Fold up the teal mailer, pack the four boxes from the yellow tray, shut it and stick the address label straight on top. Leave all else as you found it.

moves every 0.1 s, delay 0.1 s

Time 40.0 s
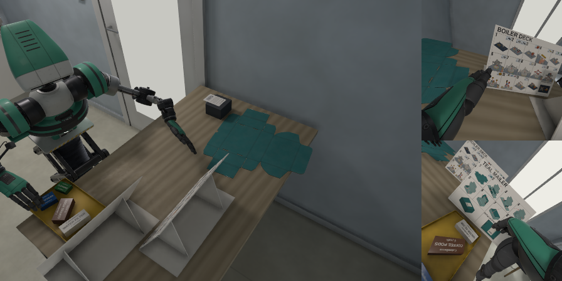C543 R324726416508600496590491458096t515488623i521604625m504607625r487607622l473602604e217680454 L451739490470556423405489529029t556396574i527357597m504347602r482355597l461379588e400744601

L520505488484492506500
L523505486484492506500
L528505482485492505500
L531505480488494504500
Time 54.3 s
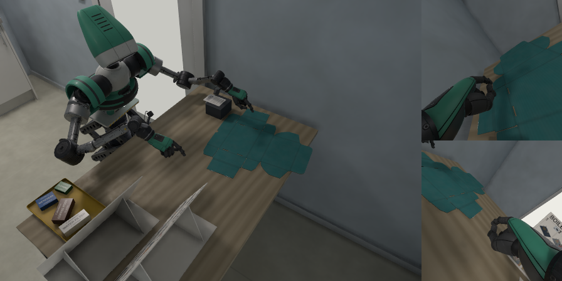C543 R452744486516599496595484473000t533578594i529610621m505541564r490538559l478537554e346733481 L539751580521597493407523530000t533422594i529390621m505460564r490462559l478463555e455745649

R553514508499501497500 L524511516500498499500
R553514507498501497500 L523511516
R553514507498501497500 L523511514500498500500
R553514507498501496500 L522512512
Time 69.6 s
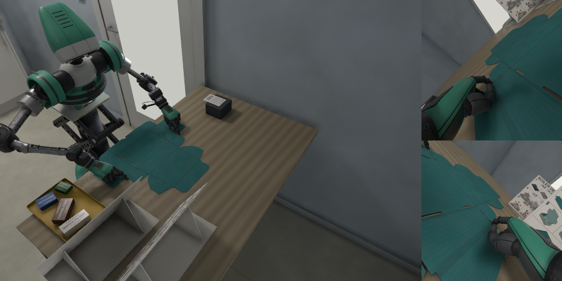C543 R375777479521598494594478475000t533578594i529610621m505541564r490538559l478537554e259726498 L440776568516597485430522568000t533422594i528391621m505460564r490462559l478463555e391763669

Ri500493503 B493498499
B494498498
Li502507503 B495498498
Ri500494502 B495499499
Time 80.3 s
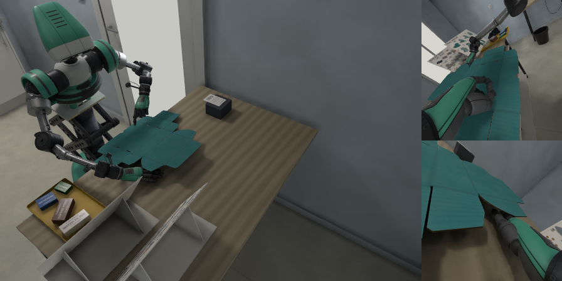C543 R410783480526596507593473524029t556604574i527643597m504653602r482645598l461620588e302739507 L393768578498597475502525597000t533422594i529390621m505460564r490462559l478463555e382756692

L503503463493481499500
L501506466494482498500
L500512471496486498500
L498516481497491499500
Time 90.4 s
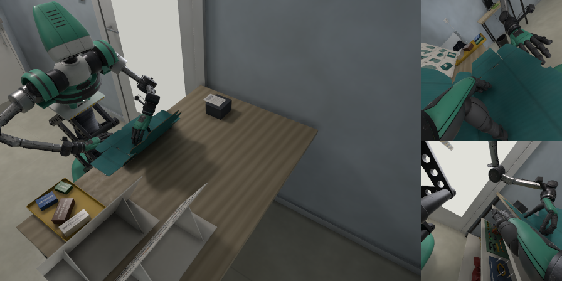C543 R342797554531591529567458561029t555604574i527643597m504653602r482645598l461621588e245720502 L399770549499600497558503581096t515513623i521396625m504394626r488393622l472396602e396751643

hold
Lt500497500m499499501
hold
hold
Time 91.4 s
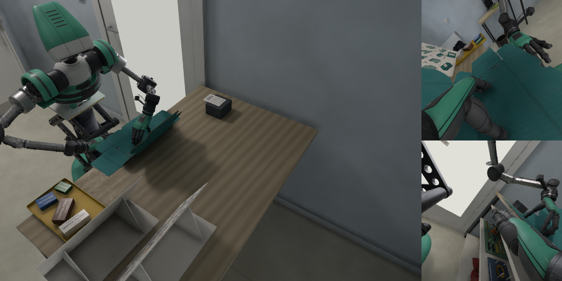C543 R343797554531591528567458561029t555604574i527643597m504653602r482645598l460621588e246721501 L399770549499600497558503581096t515510623i521396625m504393626r488393622l472396602e396751643

hold
Rl500502497 Lt500498500
R501498499
R501490499500501500500 L500510500503500499500
R502481499500502500500
R502476500500502500500
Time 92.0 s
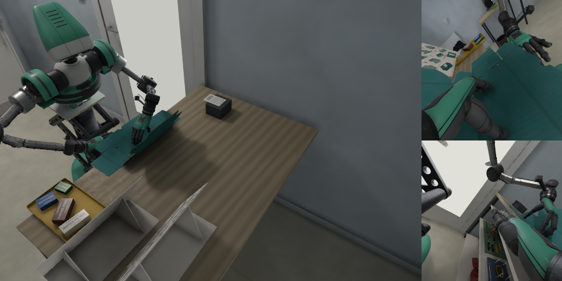C543 R343794553532591528568458560029t555604574i527643597m504653602r482645598l461620588e244719501 L399770549499600497559503581096t515510623i521396625m504394626r488393622l472396602e396751643

R503475500500503500500 Lm500499500
R505475498500503500500r500501499
R508476496499503500500r500500499l499503496
R511479494499504500500l499503495
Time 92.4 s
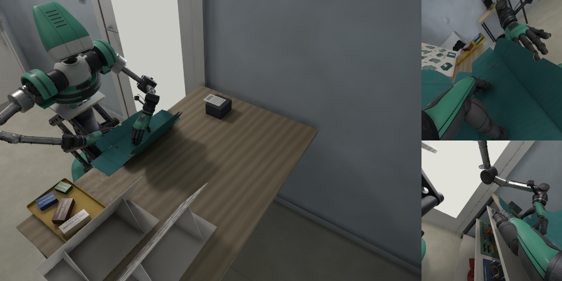C543 R345783553532591526571458556029t555604574i527643597m504653602r482645597l462619590e242715502 L399770548499600497558503581096t515510622i521396625m504393625r488393622l472396602e396750643

R514481492499504499500r500499500l499504494
R517484491500504499500l497506491 Lm500500501
R520487489500504499500l495507490
R521491487499504500500l494508489
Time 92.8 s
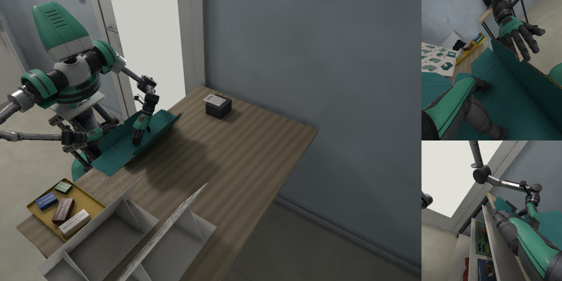C543 R351778550534591525574458553029t555604574i527643597m504653602r482644597l465619590e243715502 L399770548500600497558502581096t515509623i521396625m501392625r488393622l472396602e396750643

R520495486l494507489
R517499485499501501500l494505490 Lt501499501m503502502
R514502484499500502500l494503492 Lm504502502
R512505483499500503500l494501495
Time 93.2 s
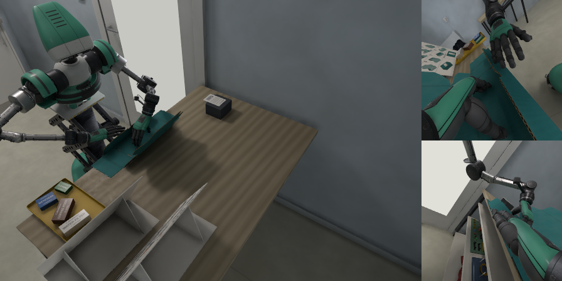C543 R356777545533592523574460553029t555604574i527643597m504653602r482644597l463625582e247716500 L399770548500600497558502582096t515508623i521396625m502392625r488393622l472396602e396750643

R511507482499500503500l493501495 Lm505503502
R510509483499499503500l493500498 Lt502500500m504504501
R506507487499500503500 Lm504504501
R496498503r500501500l495499502 Lm504504501
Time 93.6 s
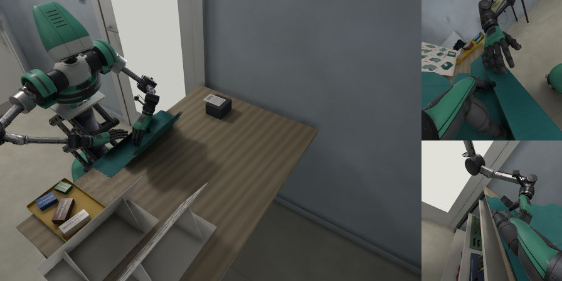C543 R360779540530593521574463556029t555604574i527643597m504653602r483645596l459627577e251718499 L399770548500600497558502582096t515509623i521396625m503392625r488393622l472396602e396750643

R484490517500501502500r499500500l496498503 Lm504505501
R474492525r499499501l497498504
R468500523l499498504 Lt501499500
R462507512l499498504 Lm504505502
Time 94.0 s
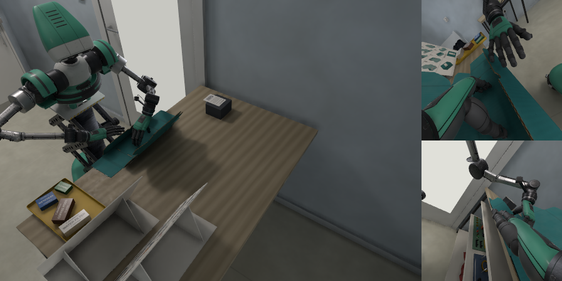C543 R350776548530593521575464555029t555604574i527643597m504653602r482645597l455625580e243714501 L399770548500600497558502582096t515509623i521396625m504392625r488393622l472396602e396750643

R456509498500500501500
R451509486l503498504 Lm504506502
R449506478500501502500l505499503e458475532 Lt501498501
R451501470498503504500e457477538 Lm503507502
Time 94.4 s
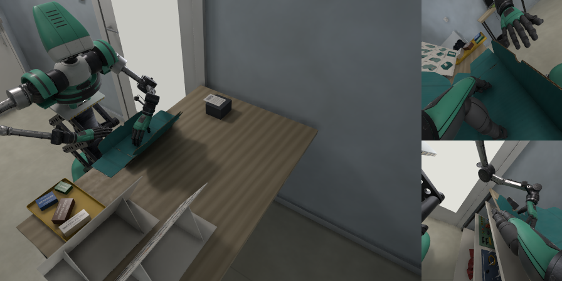C543 R331779544529594520576465555029t555604574i527643597m504653602r482645597l458623584e227704512 L399770548500600497558502582096t516509623i521396625m505392625r488393622l472396602e396750643

R455497465497505505500e463478539
R458495461496506507500 Lt501498500
R463495463496506508500 Lt501499500m503507502
R477497476
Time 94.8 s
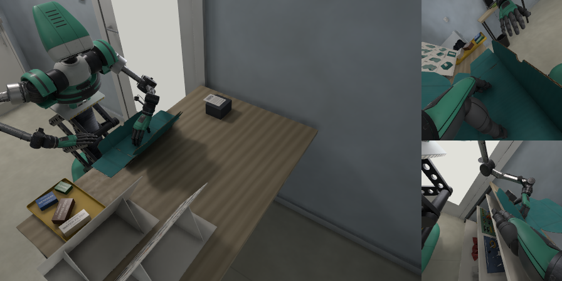C543 R313777530523596513583474550029t555604574i527643597m504653602r482645597l460623585e215695527 L399770548500600497558503582096t515509623i521396625m504392625r488393622l472396602e396750643

R491499490499502503500 Lt501498501m503508502
hold
Lm502508502
Lt501498500
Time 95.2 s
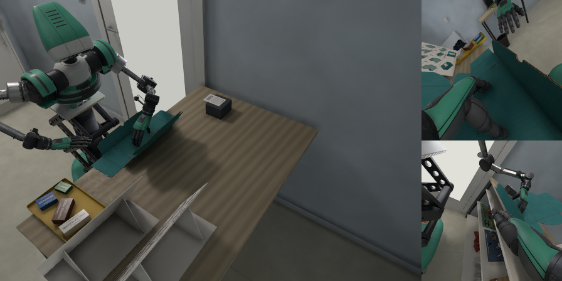C543 R311777528521597512584476549029t555604574i527643597m504653602r482645597l460623585e214694529 L399770548500600497558503581096t515509623i521396625m504393625r488393622l472396602e396750643

Lt501499500
hold
R502500500
Lm502509502
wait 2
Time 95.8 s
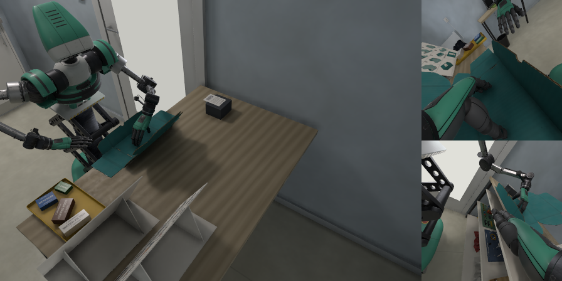C543 R311777528521597512584476549029t555604574i527643597m504653602r482645597l460623585e214694528 L399770548500600497558503581096t515510623i521396625m504393625r488393622l472396602e396750643

hold
Lt502498500
hold
hold
hold
Lm502510502
hold
hold
hold
hold
Lm501510502
Lm501511502
hold
hold
hold
Lm502511502
hold
hold
hold
hold
hold
hold
Lm502512502
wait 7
Lm502512503
L499506503
L498499502
L491496501t501499500
R500500500 L480497498503502499500t499503500m502509501
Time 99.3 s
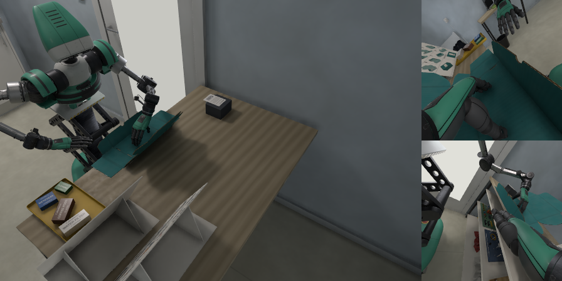C543 R311777528520597512584476549029t555604574i527643597m504653602r482645597l460623585e214694529 L398769548499600498558502581094t517508623i521396625m505402628r488393622l472396602e396750643

L471498496t498504500m501502499
L468499494m500498499
L469500494500501500500m499492498
L469500494500502500500m498491498
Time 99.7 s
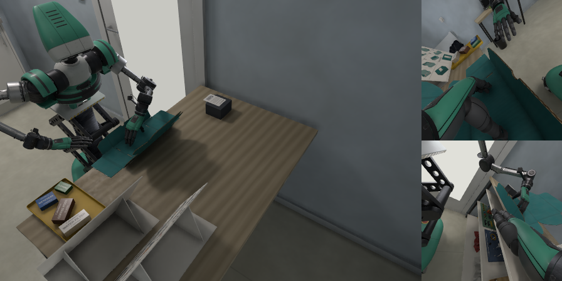C543 R311777528521597512584476549029t555604574i527643597m504653602r482645597l460623585e214694529 L386769546500600500560500580096t515512623i521396625m506402626r488393622l472396602e394752641

L473499496m498492499
R500500500 L479499499
L486500503
L490501505
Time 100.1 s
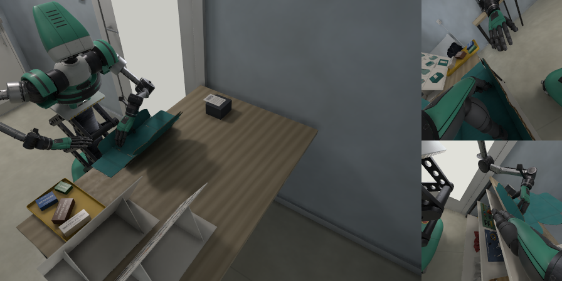C543 R311777528521597512584476549029t555604574i527643597m504653602r482645597l460623585e214694528 L377769546500600500561500579096t515512623i521396625m504394625r488393622l472396602e392754640

L493500505
L493500505i500498499
L499498504
L511496503500498501500i501497499
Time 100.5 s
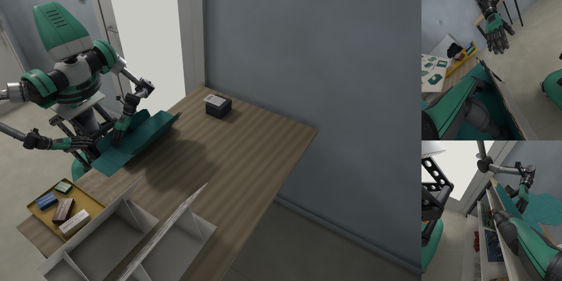C543 R311777528521597512584476549029t555604574i527643597m504653602r482645597l460623585e214694528 L374769548500600500561500579096t515512623i520397625m504394625r488393622l472396602e392755642

L522495501500497501500
L526495501500497500500i500497499
L527496501
L528498501
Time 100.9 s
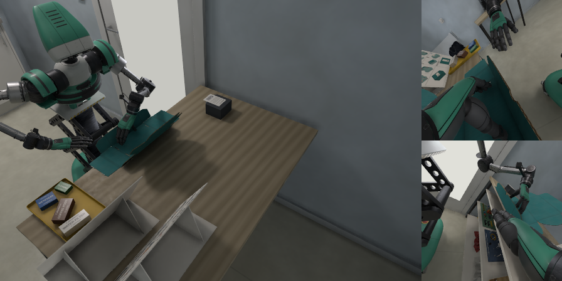C543 R311777528521597512584476549029t555604574i527643597m504653602r482645597l460623585e214694528 L383767548500600500558500581096t515512623i521394624m504394625r488393622l472396602e394752642

L528500501
L529501501
L525504501
L518508500
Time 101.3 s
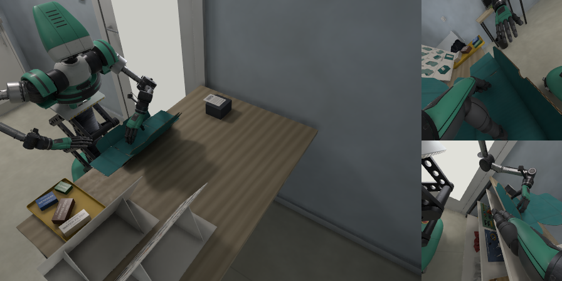C543 R311777528521597512584476549029t555604574i527643597m504653602r482645597l460623585e214694528 L395767548500600500558500581096t515512623i521394624m504394625r488393622l472396602e396750642

L510510500
L504512500
L501510500
hold
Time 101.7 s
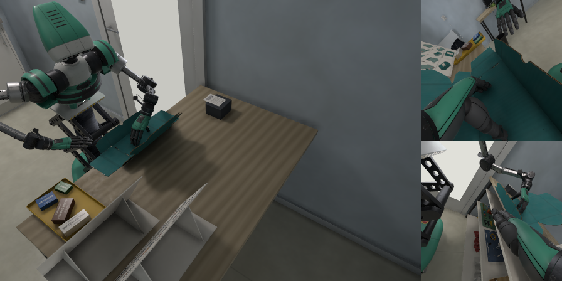C543 R311777528521597512584476549029t555604574i527643597m504653602r482645597l460623585e214694528 L398770548500600498558502581096t515512623i521394624m504394625r488393622l472396602e396750643

L500508500
hold
hold
hold
